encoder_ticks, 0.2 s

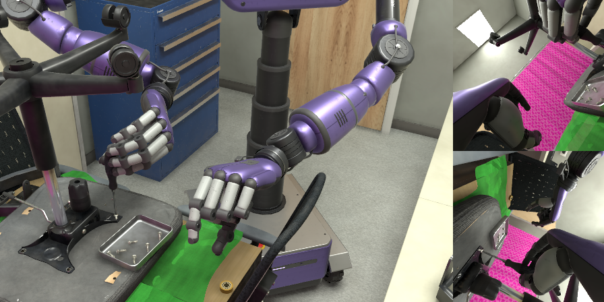R joints 5 77 -57 136 -45 -87 33, 537 -649 912, 45 -86 -23, 89 45 6, 26, tips 25 55 218, 37 106 219, 6 108 219, -21 102 213, -48 106 191. L joints 59 -15 -92 49 119 19 -69, 812 -475 846, 55 -51 -66, -27 64 -72, 45, tips 27 -33 218, 27 -132 220, 11 -76 130, -17 -70 116, -37 -68 104. Torso joints 506. Camera 1647 -705 1605, -81 26 -52, 29 96 2
2110,2919,1394,3600,1541,1059,2422,26,25,55,218,37,106,219,6,108,219,-21,102,213,-48,106,191,2716,1874,1002,2603,3407,2261,1263,45,27,-33,218,27,-132,220,11,-76,130,-17,-70,116,-37,-68,104,506

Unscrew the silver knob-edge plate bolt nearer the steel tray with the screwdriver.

2073,3022,1372,3596,1466,1174,2536,11,30,83,209,35,87,212,7,99,215,-21,102,213,-48,106,191,2716,1874,1002,2603,3405,2261,1265,45,27,-33,218,26,-131,220,11,-76,129,-18,-71,115,-37,-68,104,506
